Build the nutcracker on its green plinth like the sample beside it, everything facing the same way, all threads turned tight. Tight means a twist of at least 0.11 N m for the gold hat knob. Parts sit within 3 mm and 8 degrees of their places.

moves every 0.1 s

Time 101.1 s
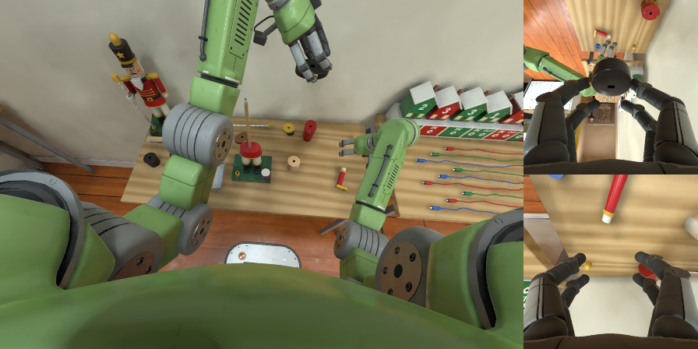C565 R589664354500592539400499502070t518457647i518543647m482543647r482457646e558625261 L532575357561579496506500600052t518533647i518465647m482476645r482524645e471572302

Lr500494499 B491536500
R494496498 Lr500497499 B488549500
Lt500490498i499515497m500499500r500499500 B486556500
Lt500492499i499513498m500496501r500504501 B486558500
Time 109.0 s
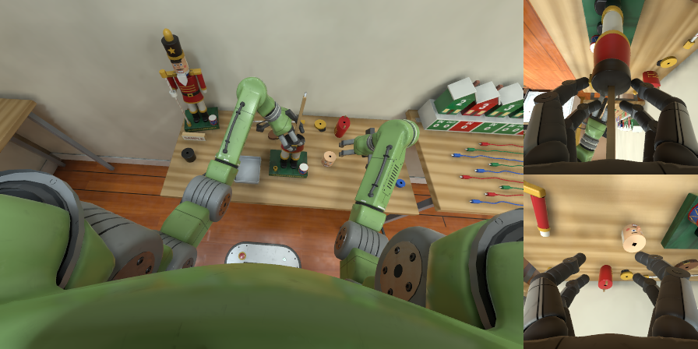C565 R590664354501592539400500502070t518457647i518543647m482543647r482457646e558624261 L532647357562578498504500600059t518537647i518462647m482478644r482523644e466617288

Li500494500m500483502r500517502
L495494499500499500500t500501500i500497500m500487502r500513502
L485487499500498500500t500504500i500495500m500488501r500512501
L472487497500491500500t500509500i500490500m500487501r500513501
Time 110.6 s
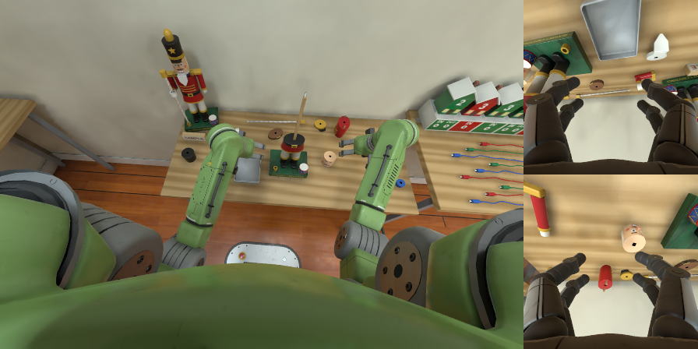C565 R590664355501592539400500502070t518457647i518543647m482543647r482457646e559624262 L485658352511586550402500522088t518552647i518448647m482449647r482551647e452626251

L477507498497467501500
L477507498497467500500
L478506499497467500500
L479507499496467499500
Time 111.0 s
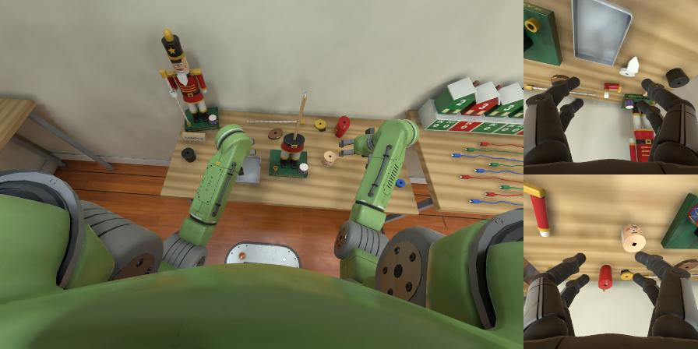C565 R590664355501592539400500502070t518457647i518543647m482543647r482457646e559624262 L475661351488588545403500474088t518552647i518448647m482449647r482551647e453625253

L480506500496467499500
L480506500497467499500
L480506499497467498500
L479506499498467498500
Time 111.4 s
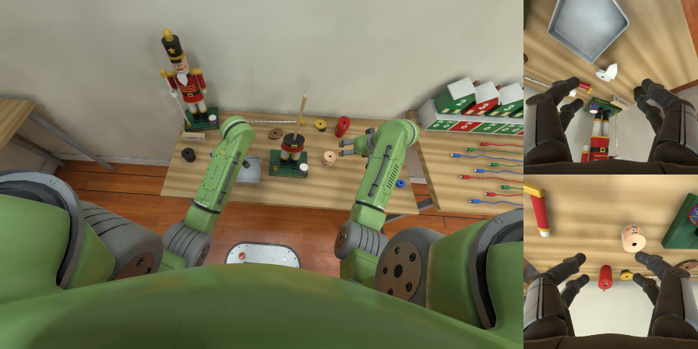C565 R590664355501592539400500502070t518457647i518543647m482543647r482457646e559624262 L466664351472591531426500433088t518552647i518448647m482449647r482551647e456622260

L479505500498467498500
L480505500498467497500
L481505500498467497500
L481505500499467497500
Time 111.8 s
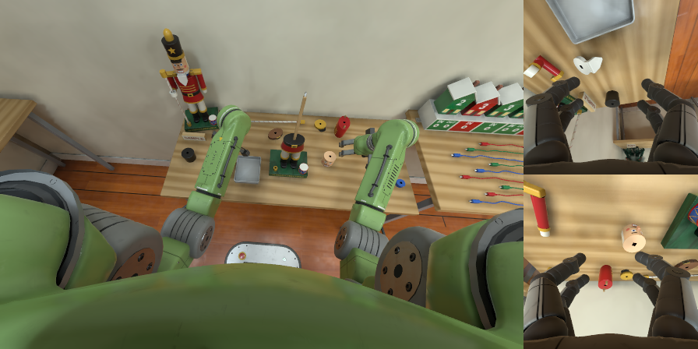C565 R590664355501592539400500502070t518457647i518543647m482543647r482457646e559624262 L457666350464593513466500406088t518552647i518448647m482449647r482551647e457618268

L480505500499467497500
L480505500500467496500
L480505499500467496500e497492519
L480505499501467497500e495494518
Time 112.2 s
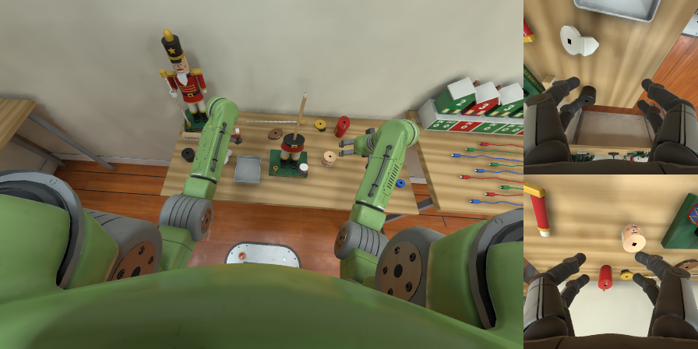C565 R590664354501592539400500502070t518457647i518543647m482543647r482457646e559624261 L449669350467594495513500401088t518552647i518448647m482449647r482551647e457614276

L480505500501467497500
L480506500501467497500
L480505499502467497500
L480505499502467497500
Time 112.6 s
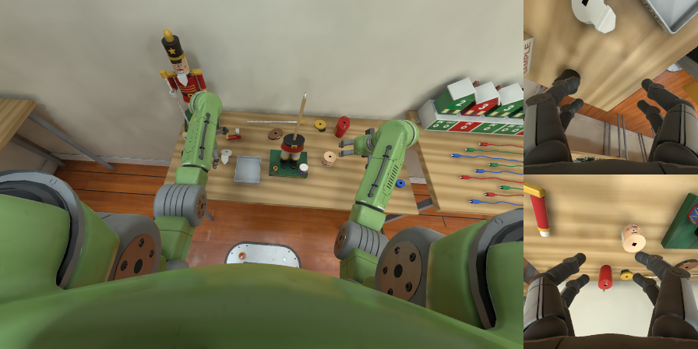C565 R590665354501592539400500502070t518457647i518543647m482543647r482457646e559624261 L442671350475596484553500415088t518552647i518448647m482449647r482551647e454611282

L479505499503467497500
L479505499503467498500
L479505499503467498500
L479505499503467499500
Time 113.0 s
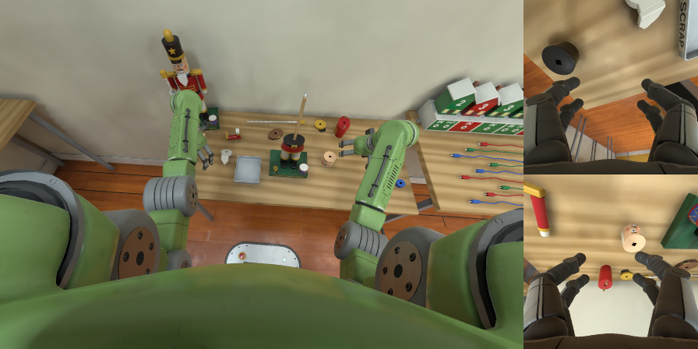C565 R590664354501592539400500502070t518457647i518543647m482543647r482457646e559624261 L433674349489597478589500455088t518552647i518448647m482449647r482551647e449608286

L479505498503468499500
L479505498503469499500e488500501
L479505498504469500500e488501500
L481505498503473500500e490501499
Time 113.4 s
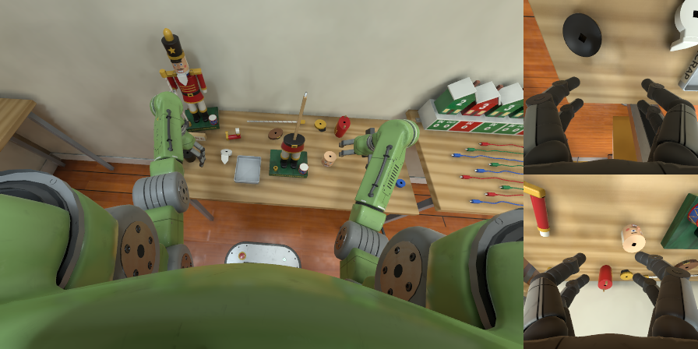C565 R590664354501592539400500502070t518457647i518543647m482543647r482457646e559624261 L424676349500598480600500499088t518552647i518448647m482449647r482551647e444607287

L485504498503478500500e492499499
L491502499502486500500e495500499
L496500499501493501500e498500500
Le500501501
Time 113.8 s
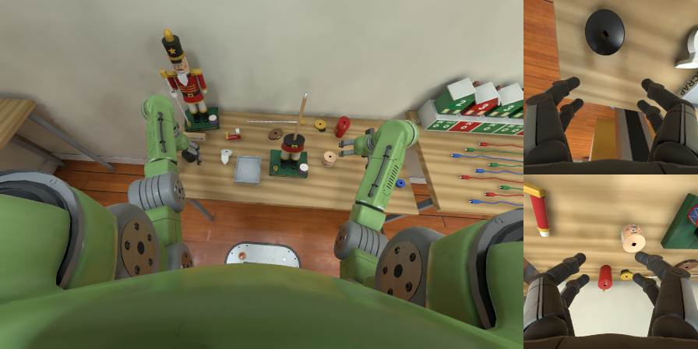C565 R590664354501592539400500502070t518457647i518543647m482543647r482457646e559624261 L421678349503598483599500517088t518552647i518448647m482449647r482551647e441607286

hold
hold
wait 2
L501500499
hold
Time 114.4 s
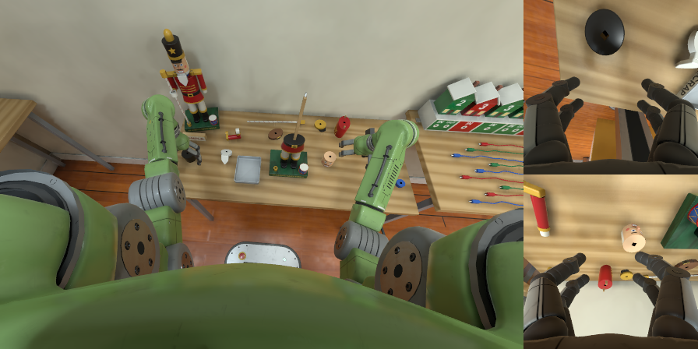C565 R590664354501592539400500502070t518457647i518543647m482543647r482457646e559624261 L421678349503598483599500516088t518552647i518448647m482449647r482551647e441607286

hold
L500499499
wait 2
B505494500
B513483500
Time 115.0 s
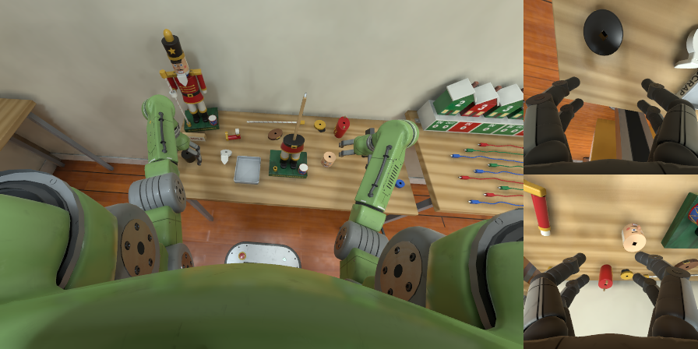C565 R591664355501592539400500502070t518457647i518543647m482543647r482457646e559624262 L422678349503598483599500516088t518552647i518448647m482449647r482551647e442607286

B522471500
B529461500
B534454500
B537450500
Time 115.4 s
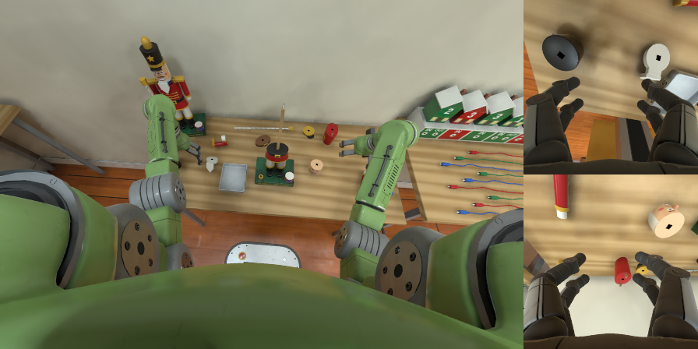C565 R591665355501592539400500502070t518457647i518543647m482543647r482457646e556624260 L422678349502598483599500516088t518552647i518448647m482449647r482551647e439607284

B537451500
B534454500
B529461500
B522470500
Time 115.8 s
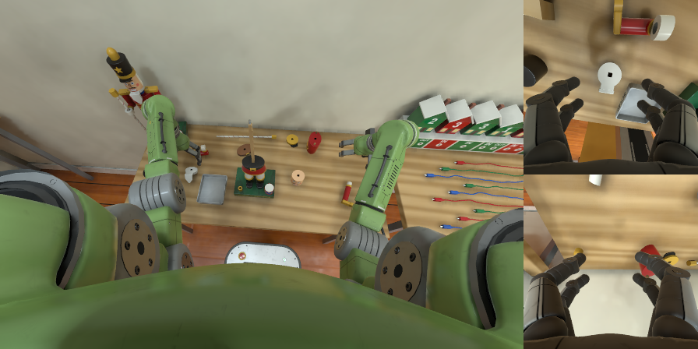C565 R589665354500592539400499502070t518457647i518543647m482543647r482457646e556624259 L421677348502598482599501516088t518552647i518448647m482449647r482551647e438607284

B514482500
hold
hold
hold
